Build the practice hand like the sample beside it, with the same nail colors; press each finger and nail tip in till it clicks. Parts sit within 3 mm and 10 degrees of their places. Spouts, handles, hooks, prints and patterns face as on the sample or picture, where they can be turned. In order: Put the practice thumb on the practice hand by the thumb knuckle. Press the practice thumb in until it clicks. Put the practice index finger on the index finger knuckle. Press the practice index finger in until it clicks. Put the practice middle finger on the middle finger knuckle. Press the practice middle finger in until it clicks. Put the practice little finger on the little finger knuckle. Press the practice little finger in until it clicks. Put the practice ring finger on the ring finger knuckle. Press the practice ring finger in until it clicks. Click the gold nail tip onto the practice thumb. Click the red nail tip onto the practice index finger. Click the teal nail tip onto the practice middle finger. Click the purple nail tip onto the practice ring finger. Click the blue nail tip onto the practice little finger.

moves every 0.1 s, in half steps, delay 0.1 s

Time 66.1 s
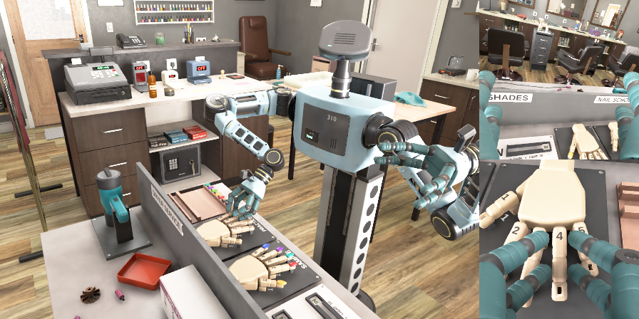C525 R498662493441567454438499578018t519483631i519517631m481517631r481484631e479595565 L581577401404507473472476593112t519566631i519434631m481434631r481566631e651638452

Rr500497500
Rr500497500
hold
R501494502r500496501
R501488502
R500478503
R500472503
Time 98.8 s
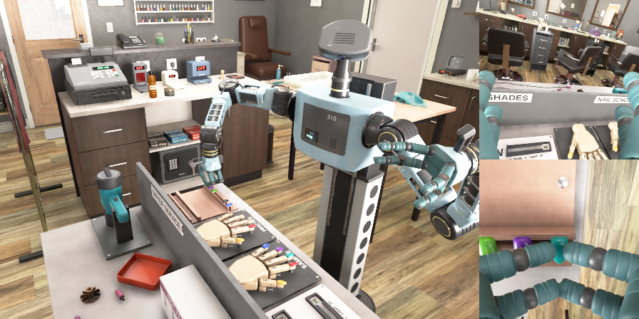C525 R473673556500600500446500584004t519490609i519511609m481506608r481494608e490594627 L581577401404507473472476593112t519566631i519434631m481434631r481566631e651637452

R503462498
R507448492t500505496i500492494m500495496r500505496
R518446477
R529454459500502500500t500506496i500491494m500494496r500506496
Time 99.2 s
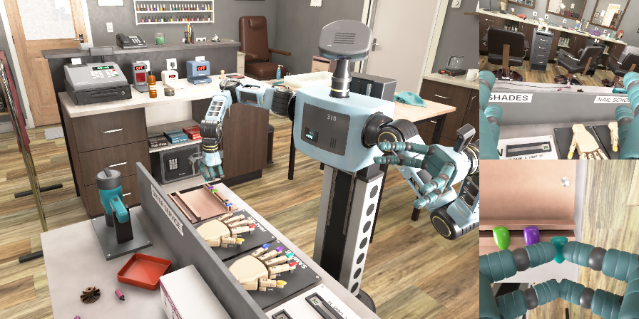C525 R473666555500600500446500584004t519490609i519510609m481506608r481494607e490594628 L581576401404507473472476593112t519566631i519434631m481434631r481566631e651637452

R546470434i500490493m500493495r500507495
R557484416502504499500e452478419
R566494401e448476399
R570498396499504498500e453476390
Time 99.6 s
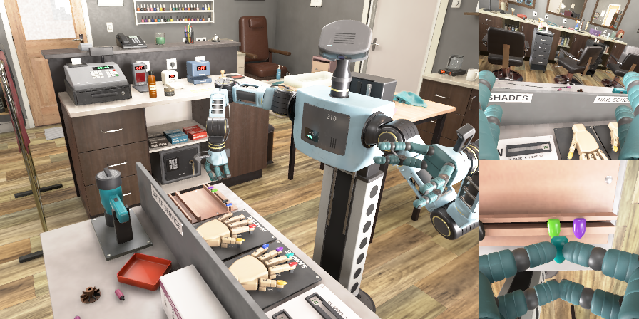C525 R481661543500600501448499585004t519490609i519510609m481505607r481494607e485591620 L581576401404507473472476593112t519566631i519434631m481434631r481566631e651637452

R573500394497504500500
R574500395497504500500
R574500395499504498500
R573500394499504498500
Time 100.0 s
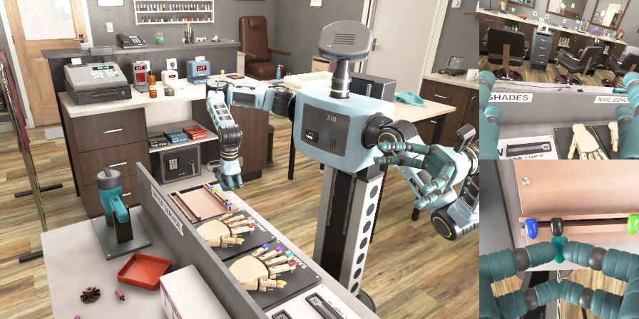C525 R494661524500600501450499586004t519490609i519510609m481505607r481494607e477587599 L581577401404507473472476593112t519566631i519434631m481434631r481566631e651638452

R573500394497504500500t500507496i500489492
R573500394497504500500e513498373
R569502399497504500500e522502379
R564504408e529502391
